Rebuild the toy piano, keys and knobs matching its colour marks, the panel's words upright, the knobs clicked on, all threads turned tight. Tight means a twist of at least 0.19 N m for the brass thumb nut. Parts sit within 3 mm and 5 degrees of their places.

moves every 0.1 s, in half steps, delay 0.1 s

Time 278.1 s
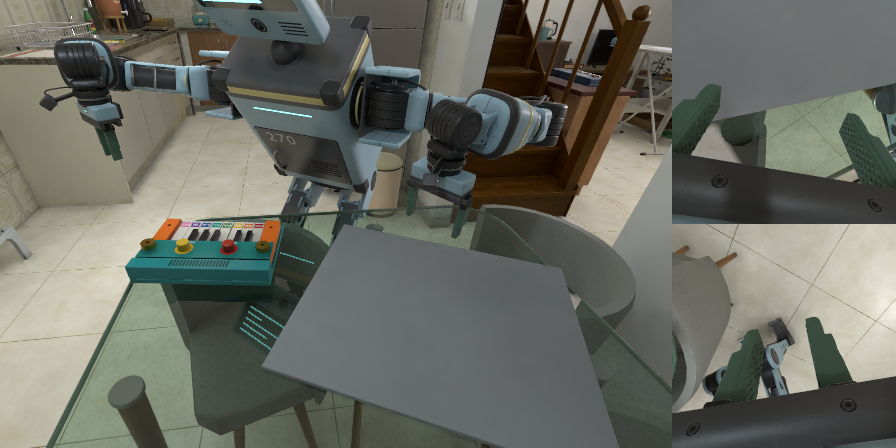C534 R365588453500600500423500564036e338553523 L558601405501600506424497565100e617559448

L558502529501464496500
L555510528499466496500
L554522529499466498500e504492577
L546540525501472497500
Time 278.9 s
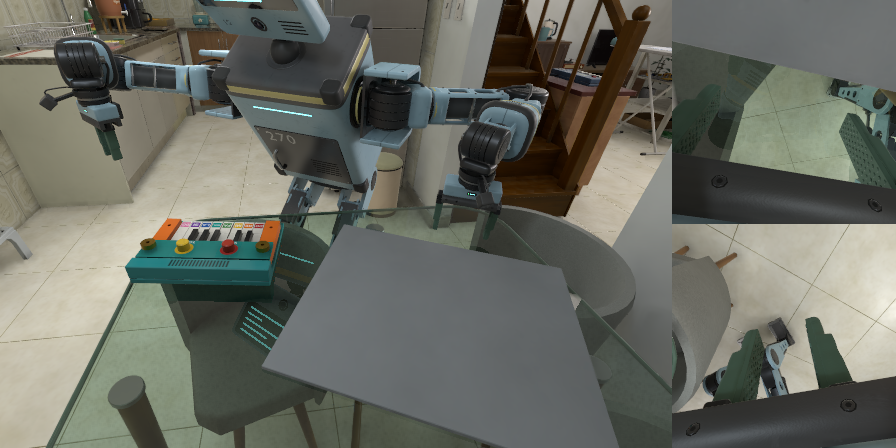C534 R365588453500600500423500564036e338552523 L575616414502600507405500532100e620557472

L499532496e499508492
L496522489e502506487
L493510477e502500474
L486502469e502500460
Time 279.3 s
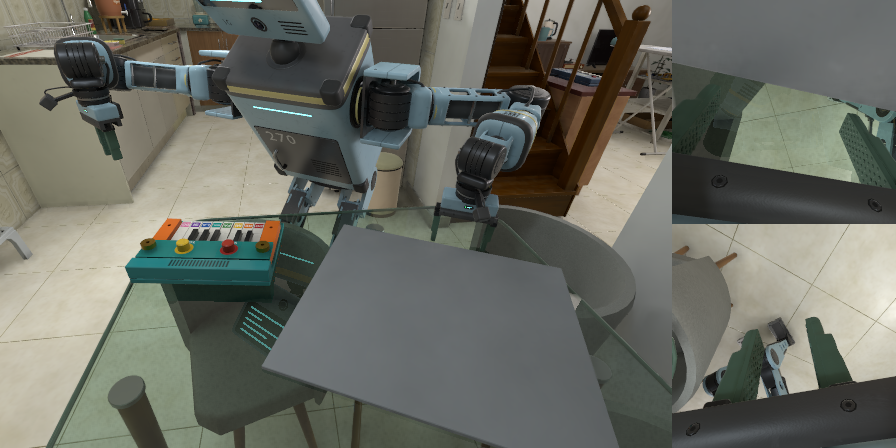C534 R365588453500600500423500564036e338552523 L574620411502600507405500532100e620557469

L477500457e498506444
L469500443498498501500
L459500431496498501500
L453502421
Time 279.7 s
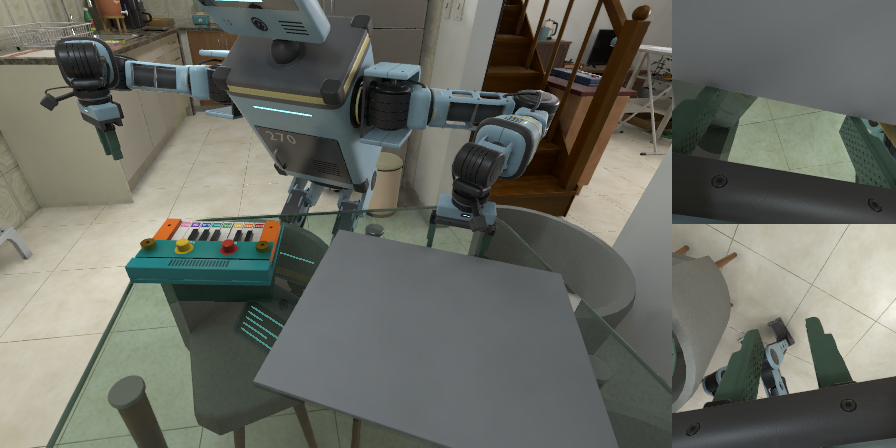C534 R365588453500600500423500564036e338553523 L568620401502600507405500531100e619558454

L450500417494500502500
L450500417494500502500
L449500416494500502500
L452502417494498502500
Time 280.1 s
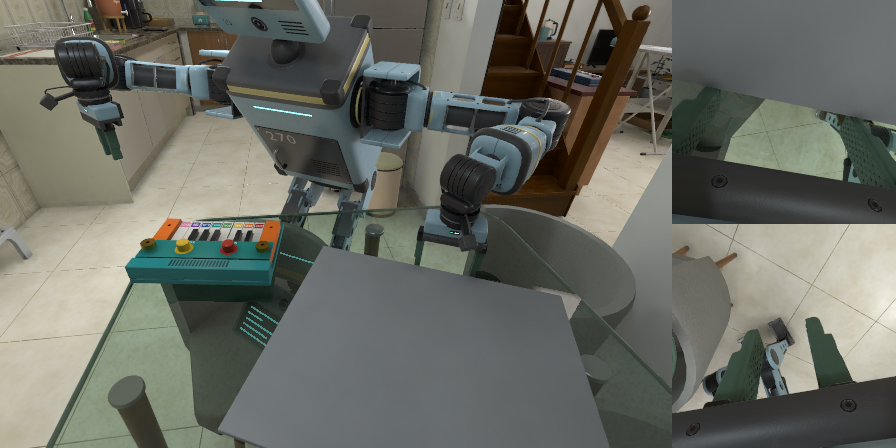C534 R365588453500600500423500564036e338553523 L556620382501600504405500531100e613558435

L452502419
L462502437496500501500
L480502464
L494500487
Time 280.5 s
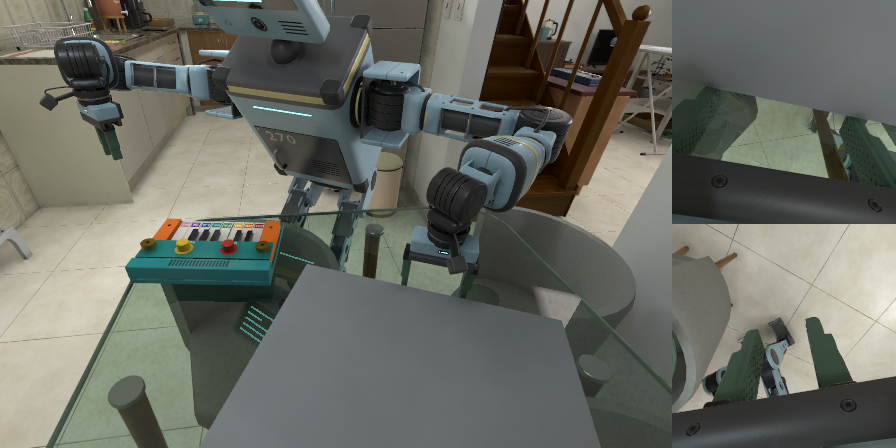C534 R365588453500600500423500564036e338553523 L550620372501600503405500530100e606559423

hold
hold
L481500466498500501500
L462500437496500501500
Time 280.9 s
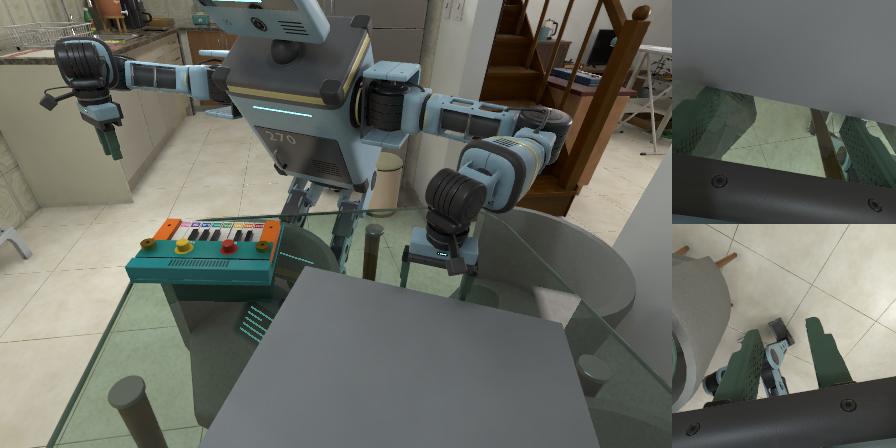C534 R365588454500600500423500564036e338552523 L548620368501600502404500530100e605559421

L457502428496500501500e455498441
L463502438e462494454
L474502452496500501500e470496466
L481502466
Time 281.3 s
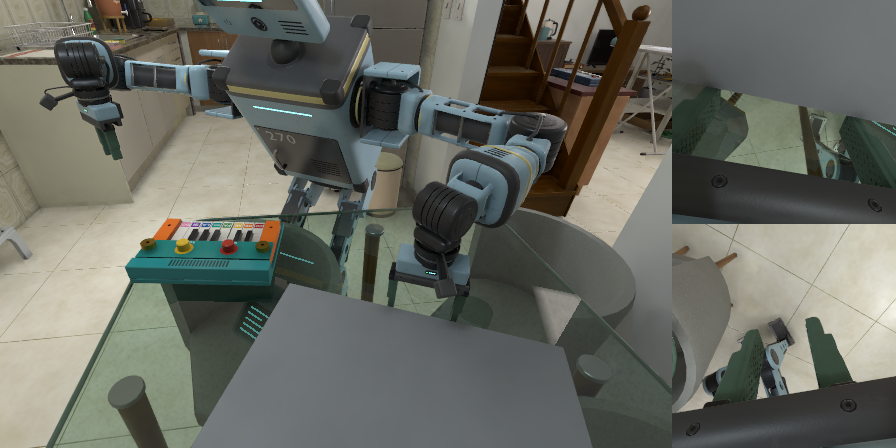C534 R365588453500600500423500564036e338553523 L541620357501600501404500529100e596558410

L489502480
hold
L499502496498500501500
hold
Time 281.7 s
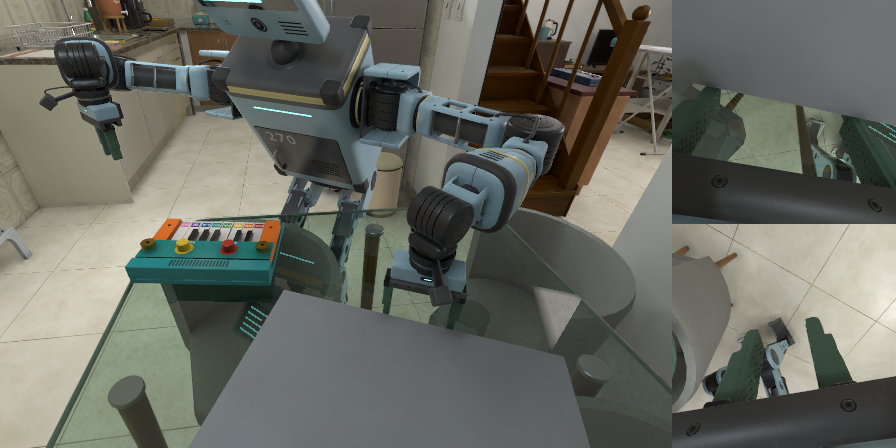C534 R365588453500600500423500564036e338553523 L540620355500600500404500529100e595558409

hold
L502482499
L501462502
L501440515
L500428532
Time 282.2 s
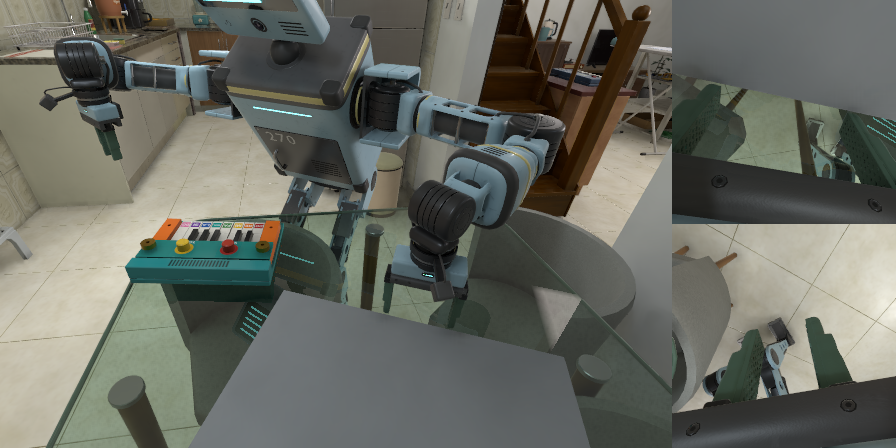C534 R365588453500600500423500564036e338553523 L540615356500600500404500529100e596557410

L500424551
L498424566
L496428571
L497434568
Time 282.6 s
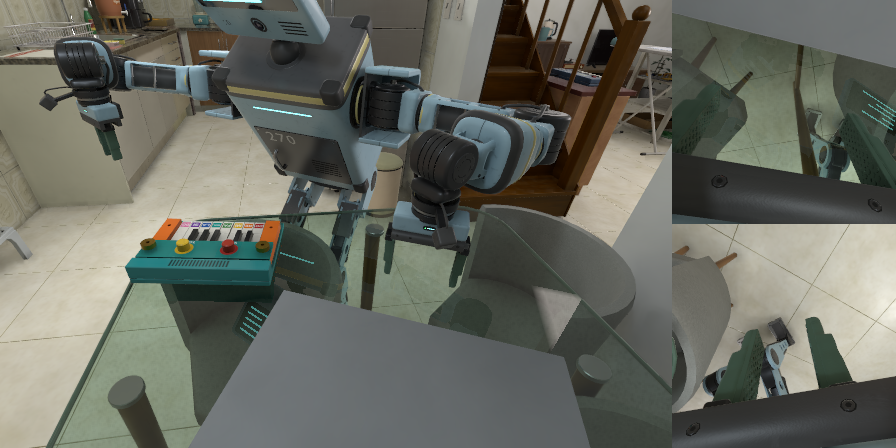C534 R365588453500600500423500564036e338553523 L539596369500600499404500529100e601554415

L498448553
L499466536
L500484519
hold
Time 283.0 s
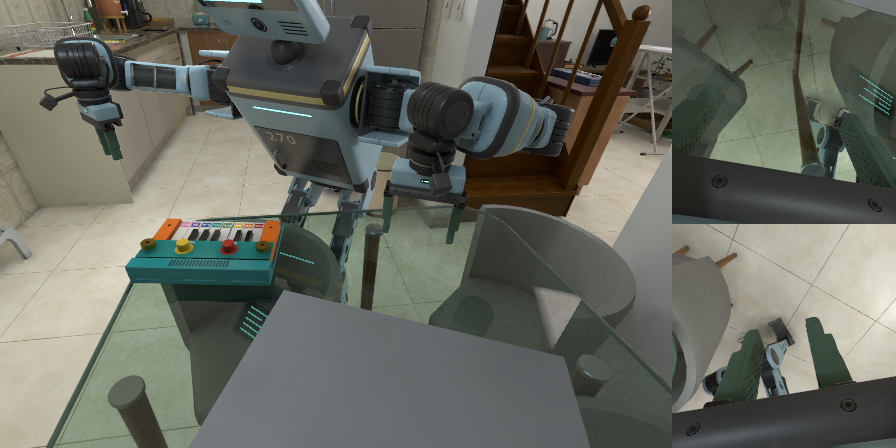C534 R365588453500600500423500564036e338553523 L539588378500600499404500529100e602553418

hold
L500500500
hold
hold
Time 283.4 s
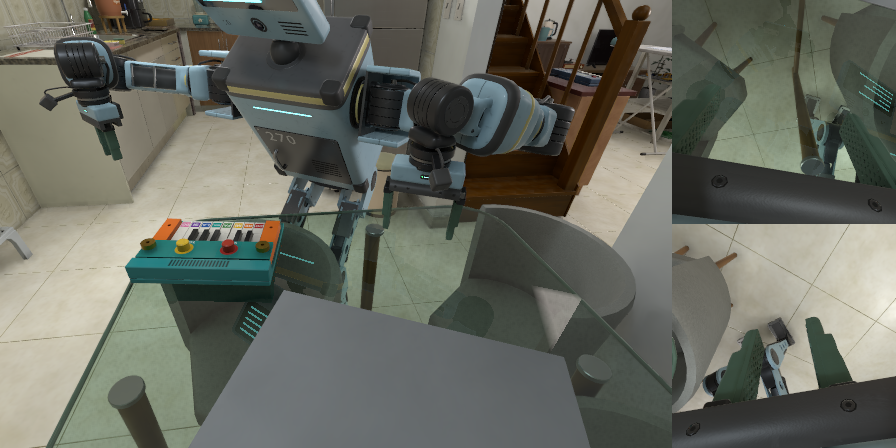C534 R365588453500600500423500564036e338553523 L539588378500600500404500529100e602553418

hold
hold
hold
hold
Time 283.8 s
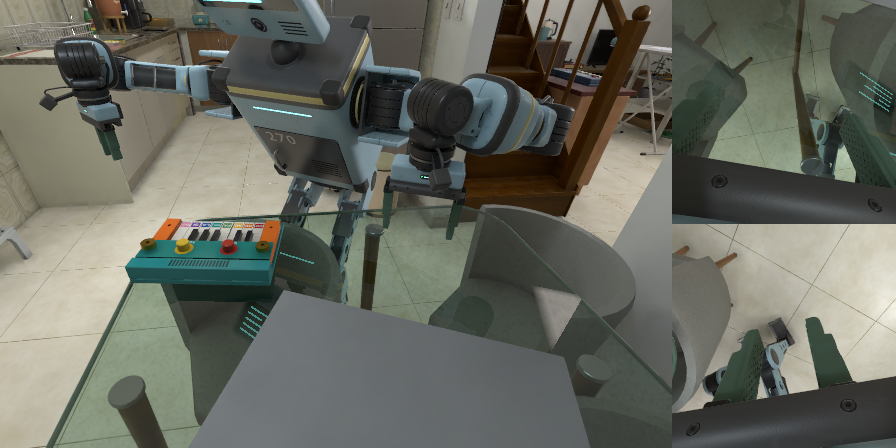C534 R365588453500600500423500564036e338553523 L539588378500600500404500529100e602553418

done
